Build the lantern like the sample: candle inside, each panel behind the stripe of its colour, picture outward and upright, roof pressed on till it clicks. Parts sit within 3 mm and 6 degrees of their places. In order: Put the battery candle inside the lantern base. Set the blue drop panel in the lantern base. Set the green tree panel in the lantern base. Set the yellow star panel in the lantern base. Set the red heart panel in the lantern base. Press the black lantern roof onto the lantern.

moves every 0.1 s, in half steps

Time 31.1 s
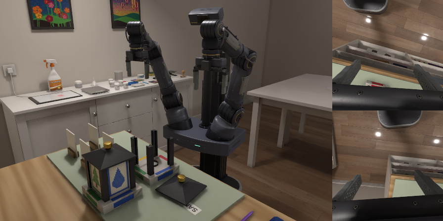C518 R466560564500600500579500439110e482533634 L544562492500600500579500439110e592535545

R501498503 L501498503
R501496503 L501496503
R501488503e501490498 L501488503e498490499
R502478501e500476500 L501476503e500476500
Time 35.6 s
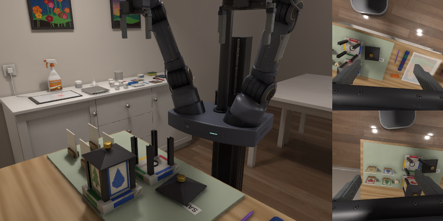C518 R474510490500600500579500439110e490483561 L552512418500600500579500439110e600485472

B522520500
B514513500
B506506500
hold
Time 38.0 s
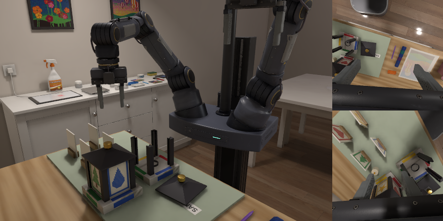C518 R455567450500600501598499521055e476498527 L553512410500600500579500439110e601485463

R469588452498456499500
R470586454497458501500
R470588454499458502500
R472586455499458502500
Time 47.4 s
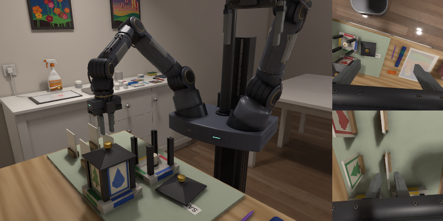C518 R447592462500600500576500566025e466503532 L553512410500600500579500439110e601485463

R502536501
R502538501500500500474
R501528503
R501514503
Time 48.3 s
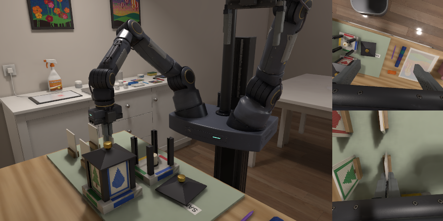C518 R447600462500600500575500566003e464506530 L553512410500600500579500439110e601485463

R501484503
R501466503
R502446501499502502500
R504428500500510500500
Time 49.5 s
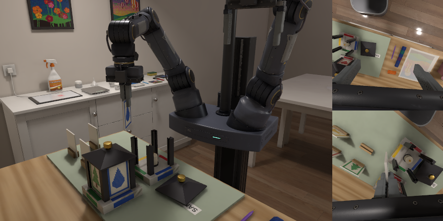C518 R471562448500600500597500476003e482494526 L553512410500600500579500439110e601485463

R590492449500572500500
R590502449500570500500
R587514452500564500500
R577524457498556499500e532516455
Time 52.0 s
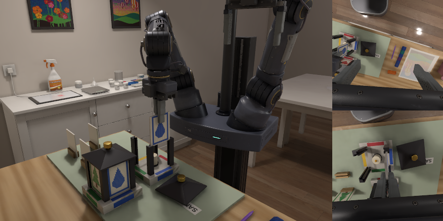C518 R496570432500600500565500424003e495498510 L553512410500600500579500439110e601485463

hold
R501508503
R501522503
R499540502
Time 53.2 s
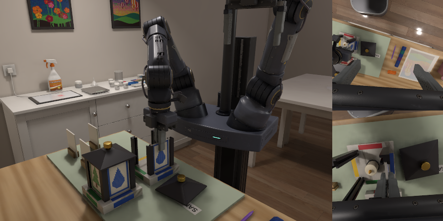C518 R496594432500600500565500424003e493504504 L553512410500600500579500439110e601485463

hold
hold
hold
hold
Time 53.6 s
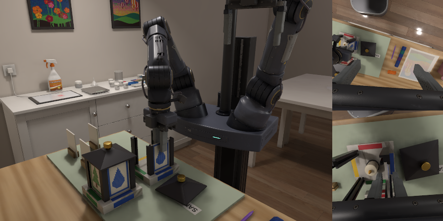C518 R496594432500600500565500424020e493504504 L553512410500600500579500439110e601485463

hold
hold
R501486503
R501472503498500499506
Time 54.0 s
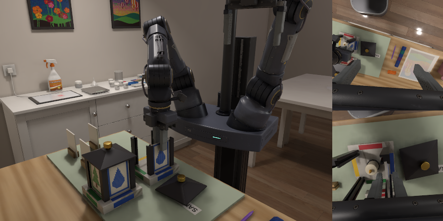C518 R496592432500600500565500424020e493503504 L553512409500600500579500439110e601485463

R499460502
R496454505500498500500
R480460507500492500500
R460472510500484500500
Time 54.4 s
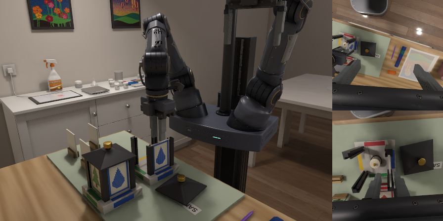C518 R493584433500600500569500427026e493501508 L553512410500600500579500439110e601485463

R434480515500464500500
R419486521500444500500
R412494522500436500500
R410500523500432500500
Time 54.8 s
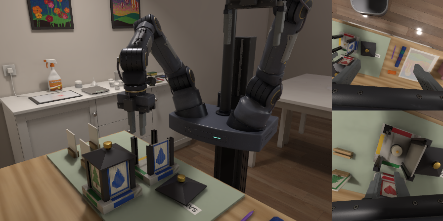C518 R475582437500600500592500461026e484502512 L553512410500600500579500439110e601485463

R410508521500432500500
R412512522500432500500
R412514522500432500500
R412516522500432500500
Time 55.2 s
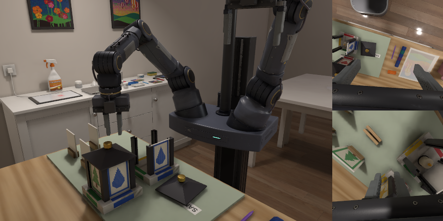C518 R455585442501600500599499512026e474507516 L553512410500600500579500439110e601485463

R413518520499432502500
R415520521499434502500
R415522521500438500500
R425520518500446500500
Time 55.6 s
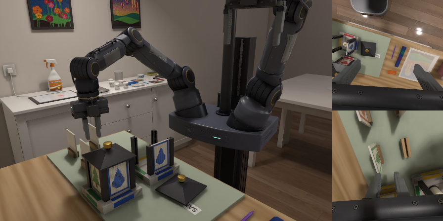C518 R437589446501600500583499556026e465514518 L553512410500600500579500439110e601485463

R443516515500466500500
R464510510499484502500
R485502505
hold
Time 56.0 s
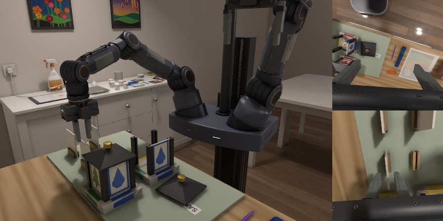C518 R430591448500600500575500566026e461518518 L553512410500600500579500439110e601485463

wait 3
R502498501
hold
hold
R502498501
hold
hold
R502506501
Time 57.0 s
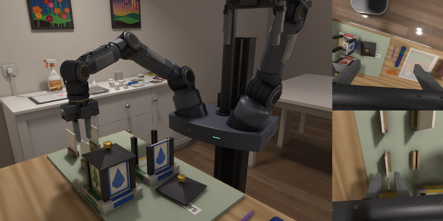C518 R430591447500600500576500565026e461518518 L553512410500600500579500439110e601485463

R502516501
R501530503e487520499
R501538503498500499474e485522499
R501534503
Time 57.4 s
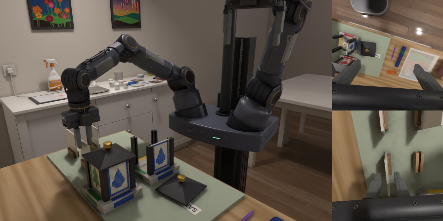C518 R430598447500600500576500565026e460521518 L553512410500600500579500439110e601485463

R501520503
R501510503
hold
hold
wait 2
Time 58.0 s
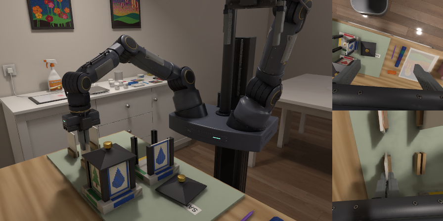C518 R430600447500600499576500565003e459521518 L553512410500600500579500439110e601485463

R502484501
R502466501503500499500
R504442501502506501500
R508430501500518500500
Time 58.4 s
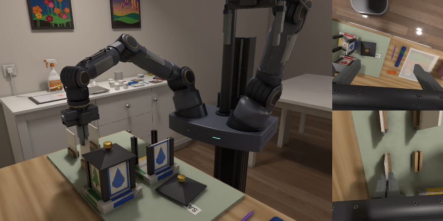C518 R430594447500600501577499564003e461519518 L553512410500600500579500439110e601485463

R516430498500540500500
R521442495500562500500
R526452495500572500500
R529460496500572500500
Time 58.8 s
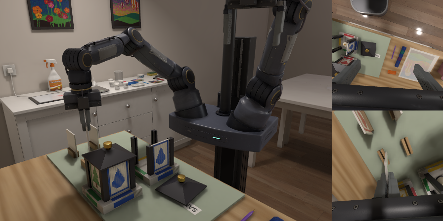C518 R434581446501600500596499528003e465513518 L553512410500600500579500439110e601485463

R533462493500572500500
R535462492500574500500
R535466492500572500500
R537466493500572500500
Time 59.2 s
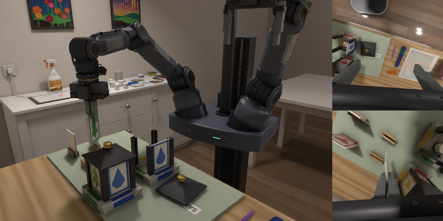C518 R441573444500600500596500473003e471508517 L553512410500600500579500439110e601485463

R539470493501572498500
R540472492500572500500
R540474492500572500500
R542474490500572500500
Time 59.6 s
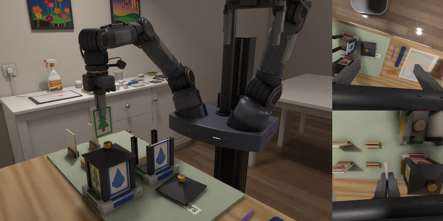C518 R450567442500600500569500427003e477504515 L553512410500600500579500439110e601485463

R544476491500574500500
R544480491500572500500
R547482490500574500500
R547484490500574500500e523490491
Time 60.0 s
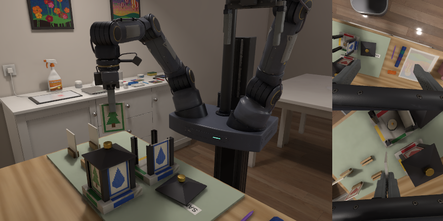C518 R460563439500600500519500402003e484501514 L553512410500600500579500439110e601485463

R547488490500572500500
R546492492500572500500
R547500490500572500500
R547504490498570499500
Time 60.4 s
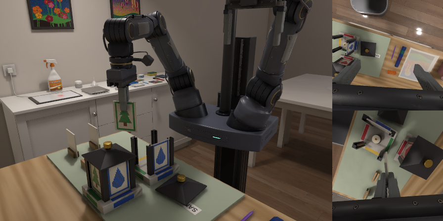C518 R470562436500600500465500406003e490499512 L553512410500600500579500439110e601485463

R547512490498568499500
R544518491500566500500
R537522493500546500500
R527522496500524500500
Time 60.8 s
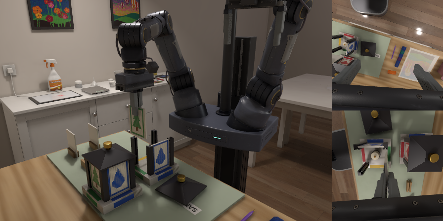C518 R479565434500600500428500431003e496497510 L553512410500600500579500439110e601485463

R515514499500510500500
hold
hold
hold
hold
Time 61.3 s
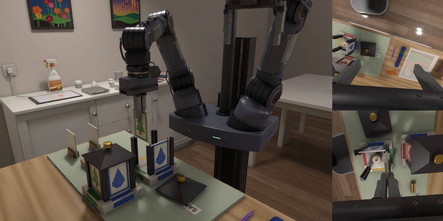C518 R481567433500600500425500434003e497498510 L553512410500600500579500439110e601485463

hold
hold
R499498504
hold
R499498502
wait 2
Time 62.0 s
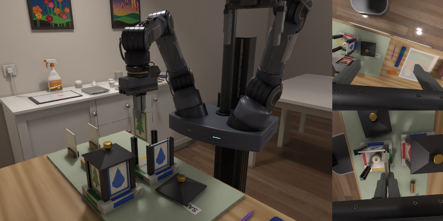C518 R481567433500600500425500434003e497498510 L553512410500600500579500439110e601485463

R500502504500502500500
R500504504
R499506502500502500500
R499508502
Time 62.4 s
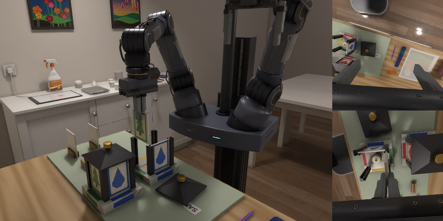C518 R481569433500600500424500435003e497498509 L553512410500600500579500439110e601485463

R499510504
R500508504
R501504503
hold
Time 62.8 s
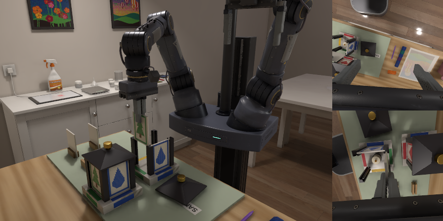C518 R481570433500600500424500435003e497498509 L553512410500600500579500439110e601485463

hold
hold
R500508504
R500522504
R499540502499500502500
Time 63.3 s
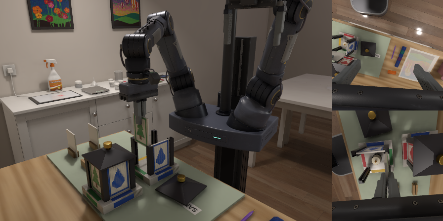C518 R481573434500600500424500435003e497498509 L553512410500600500579500439110e601485463

R499556502
R500566504
R500566504
R501556503
